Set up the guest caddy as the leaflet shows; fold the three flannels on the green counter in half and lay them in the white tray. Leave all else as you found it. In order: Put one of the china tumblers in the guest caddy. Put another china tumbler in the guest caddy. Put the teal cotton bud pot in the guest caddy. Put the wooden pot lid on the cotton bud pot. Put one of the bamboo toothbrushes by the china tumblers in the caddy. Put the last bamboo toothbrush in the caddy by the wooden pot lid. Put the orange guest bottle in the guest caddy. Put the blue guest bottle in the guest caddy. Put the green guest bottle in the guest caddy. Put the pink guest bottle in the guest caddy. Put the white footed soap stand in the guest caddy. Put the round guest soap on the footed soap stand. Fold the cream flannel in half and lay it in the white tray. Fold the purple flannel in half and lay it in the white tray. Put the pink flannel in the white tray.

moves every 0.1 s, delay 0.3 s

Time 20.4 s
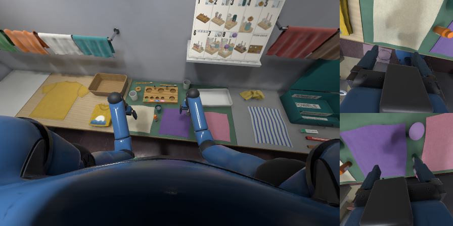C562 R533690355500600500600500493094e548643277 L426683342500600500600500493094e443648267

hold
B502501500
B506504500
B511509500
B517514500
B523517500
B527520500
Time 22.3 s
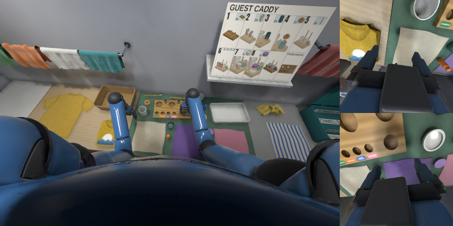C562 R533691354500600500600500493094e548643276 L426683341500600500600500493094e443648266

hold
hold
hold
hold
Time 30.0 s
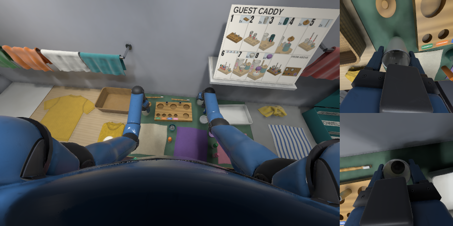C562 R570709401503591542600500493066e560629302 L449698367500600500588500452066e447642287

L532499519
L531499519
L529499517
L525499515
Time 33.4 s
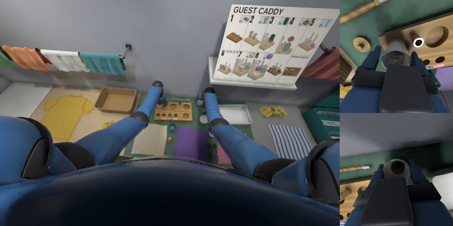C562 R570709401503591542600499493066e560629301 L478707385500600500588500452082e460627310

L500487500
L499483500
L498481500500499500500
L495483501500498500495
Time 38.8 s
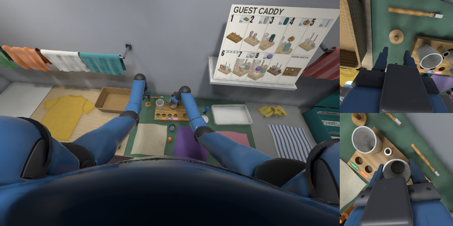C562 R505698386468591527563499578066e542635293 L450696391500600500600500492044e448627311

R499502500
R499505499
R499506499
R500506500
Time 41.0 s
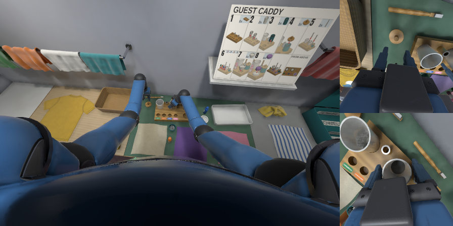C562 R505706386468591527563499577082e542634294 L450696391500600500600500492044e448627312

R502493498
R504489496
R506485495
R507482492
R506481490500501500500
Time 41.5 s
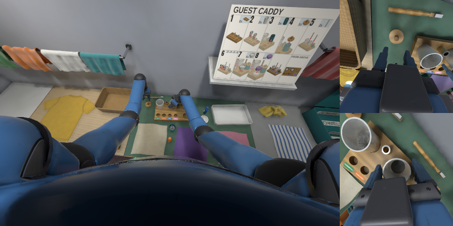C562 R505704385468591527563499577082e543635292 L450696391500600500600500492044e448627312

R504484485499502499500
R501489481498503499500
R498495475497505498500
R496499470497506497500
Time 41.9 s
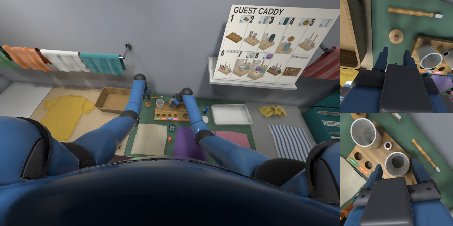C562 R508696381468591528564499577082e544639286 L450696391500600500600500492044e448627312

R494500464496507497500
R493501459496508497500
R494502458496508496500
R495503457495508496500
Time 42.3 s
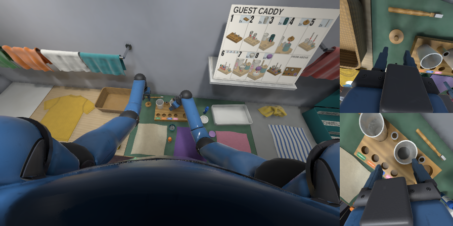C562 R507694371473593526569500572082e544642279 L450696391500600500600500492044e448627312

R497505458495508497500
R499508461496507498503
R500509465496506498500
R501508469496505498500
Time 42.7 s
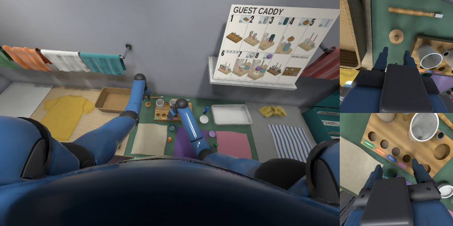C562 R504695350482596523579500562082e546647262 L450696391500600500600500492044e448627312

R501507476497504498500
R501506481498503498500
R501504487498502499500
R501503492
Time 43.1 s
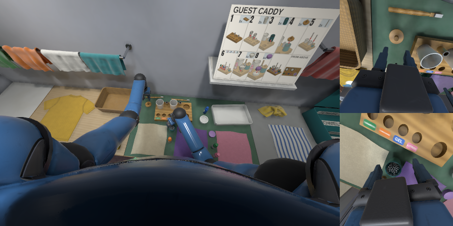C562 R504698335487597519584501554085e549649253 L450696391500600500600500492044e448627312

R500501496500501500500
hold
hold
hold
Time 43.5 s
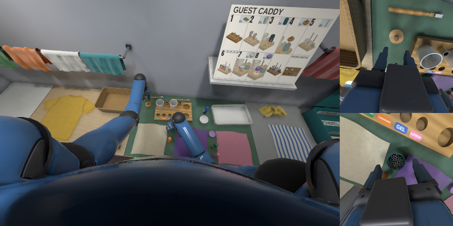C562 R505700330489598517586501552085e550649250 L450696391500600500600500492044e448627312

R499502501
R499505501500500500497
R499509501
R499512502
R498516504500500500497
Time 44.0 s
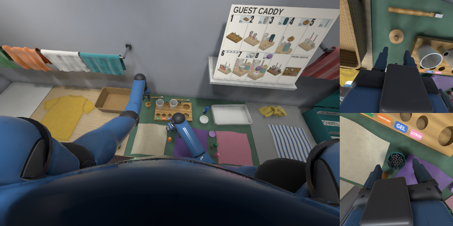C562 R505701330489598517586500551085e550649251 L450696391500600500600500492044e448627312

R497519504500500500494
R498517503
R499514502
R499510502
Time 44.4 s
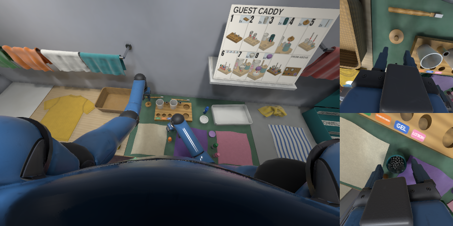C562 R504706332489598517586500551078e550649252 L450696391500600500600500492044e448627312

R499506501
hold
hold
R500500500500500500495
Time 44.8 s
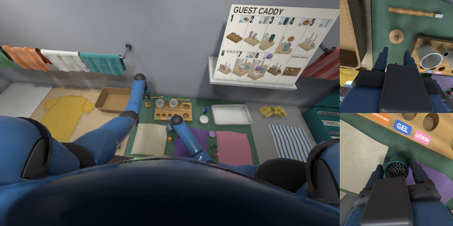C562 R503713333489598517586500551076e549649253 L450696391500600500600500492044e448627312

R500500500
hold
hold
hold
R500500500500500500495
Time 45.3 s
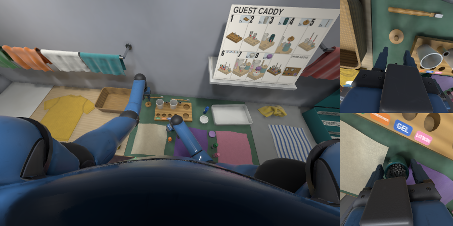C562 R503713333489598517586501551076e549649253 L450696391500600500600500492044e448627312

hold
R500499500500500500495
hold
R500500500500500500495
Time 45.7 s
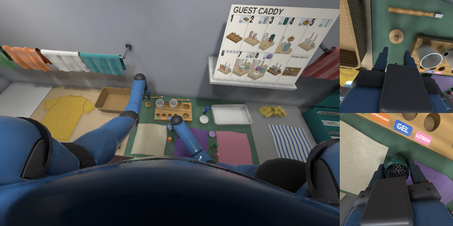C562 R503714333489598517586501551066e549649253 L450696391500600500600500492044e448627312

hold
R500500499500500500495
hold
R500500500500500500495
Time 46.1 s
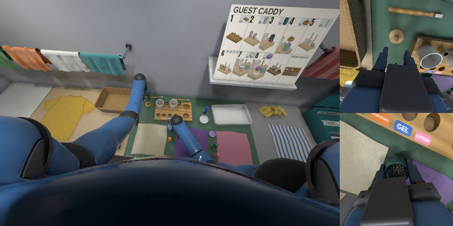C562 R503713333489598517586501551057e549649254 L450696391500600500600500492044e448627312

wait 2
R500497500
R501493501
R501488501500500500504
R501483502
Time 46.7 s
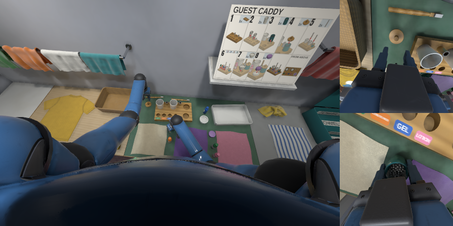C562 R503713333489598517586501551056e549649253 L450696391500600500600500492044e448627312

R502478503
R504477505
R506481510
R509486515
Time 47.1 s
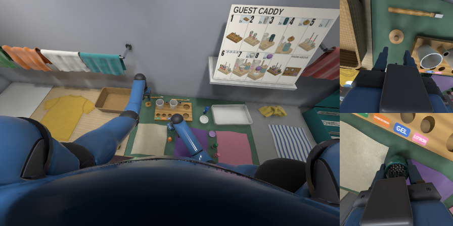C562 R504709333489598517586501551056e549649253 L450696391500600500600500492044e448627312

R512492519
R515496524
R518498529
R520499532
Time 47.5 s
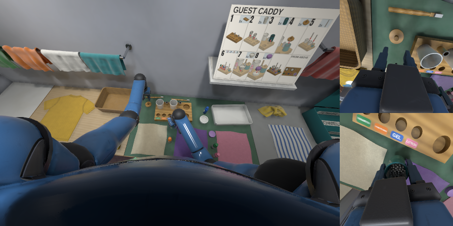C562 R507700339489598517586501551056e548648258 L450696391500600500600500492044e448627312

R522499533
R522499534
R522499535
R522499535
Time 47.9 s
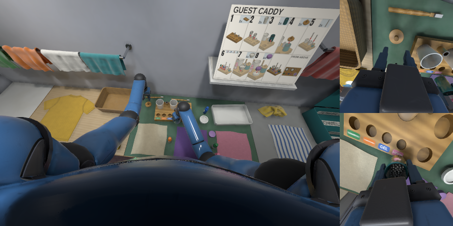C562 R515699352489598517586501551056e547646268 L450696391500600500600500492044e448627312

R521498534
R520498532501500499500
R519498529
R516499525
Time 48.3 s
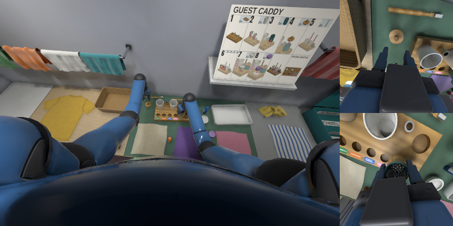C562 R525699368489598517586501551056e547641281 L450696391500600500600500492044e448627312

R513499519
R510499515
R506503509
R503506505
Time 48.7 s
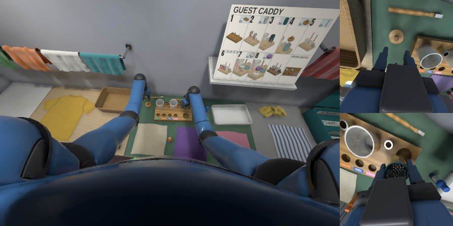C562 R533699380490598517586500551056e549636291 L450696391500600500600500492044e448627311

R501507501
R500505500
hold
R500500500
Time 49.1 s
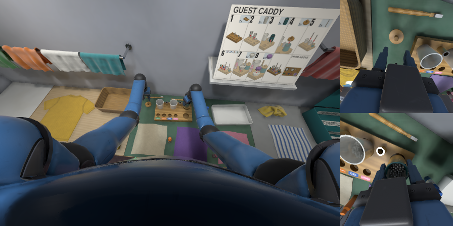C562 R535701384490598517586500551056e549634294 L450696391500600500600500492044e448627312

hold
hold
R500501499
R500504499
R500506499
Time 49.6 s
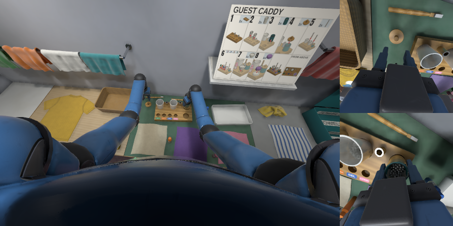C562 R535703384490598518586500551056e549634295 L450696391500600500600500492044e448627312

R500506500
R500506500
R500507500
R500507500
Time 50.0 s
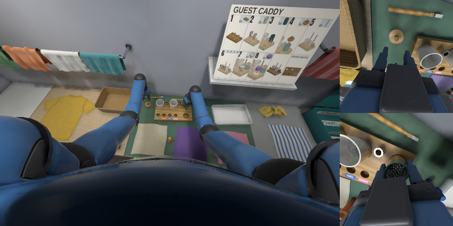C562 R535705384490598518586500551056e549634295 L450696391500600500600500492044e448627312

R500507499
R500506499
R500505499
R500502500
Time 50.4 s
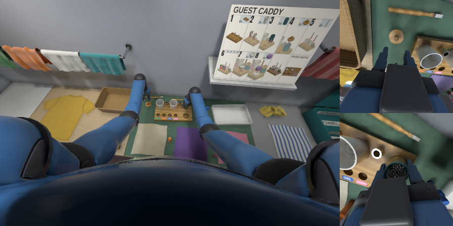C562 R535709384490598518586500551056e549633296 L450696391500600500600500492044e448627312

hold
hold
R500501500500500500515
hold
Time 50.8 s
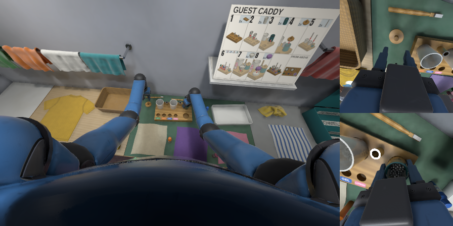C562 R535710384490598518586500551056e549633296 L450696391500600500600500492044e448627312

hold
R500500500
hold
hold
R500498499
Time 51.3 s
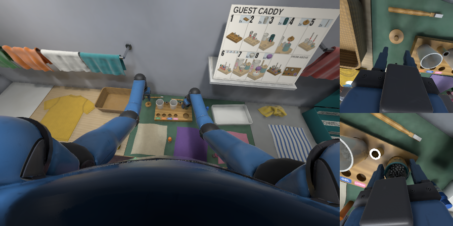C562 R535710384489598517586500551071e549633296 L450696391500600500600500492044e448627312

R501495499
R501490498 L500502500502500500500
R502485497 L500505500504500500500
R503480496 L500509500507500500500
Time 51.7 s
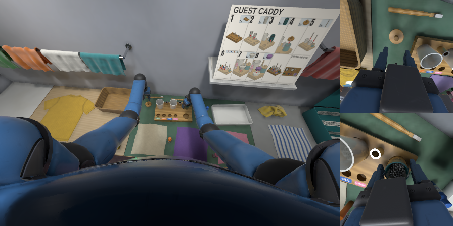C562 R535709384490598517586500551071e549633296 L450696391500600500600500492044e448627312

R503476496500499500500 L500515501511499499500
R505479497500497500497 L499518501514499499496
R507485500501494500500 L499518501515500499500
R509491503501491500500 L499516501513500499500
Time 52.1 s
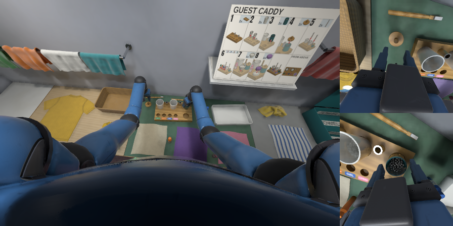C562 R537701382489598518585500552071e550636292 L450701391501599511600500493044e447632306

R512496505501488500500 L500511501509500499500
R514498506502486500500 L500505501505500500500
R514500507503485500495
R515500507503485499500 L500500500
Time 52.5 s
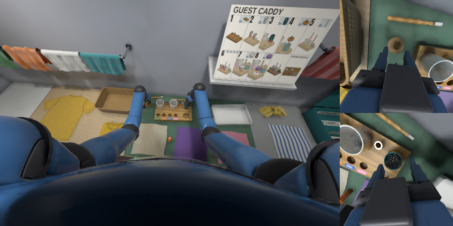C562 R540696383488598518579499561068e551636293 L450707392502596528600500493040e447637298

R515500506502485499495
R515500506502485500500
R514500507502485500495
R515500507502485500500
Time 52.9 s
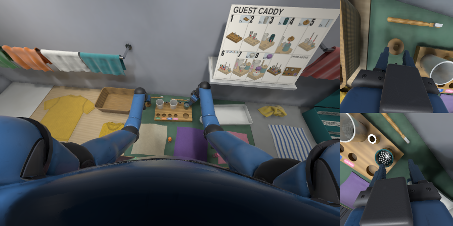C562 R547696386484597518561496579058e555633296 L449708392502595531600500493040e447639295

R515499506503485499496 L500500500
R515499506503485499500
R514500506502485500496
R514500506502485500500
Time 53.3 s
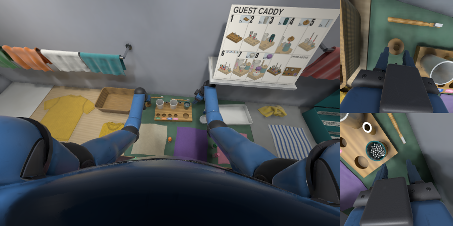C562 R554696389480596517540493591049e559630300 L449708392502595531600500493040e447639295

R514500506502486500497
R512500505502488500496
R508500503502492499500
R505499502501496499500
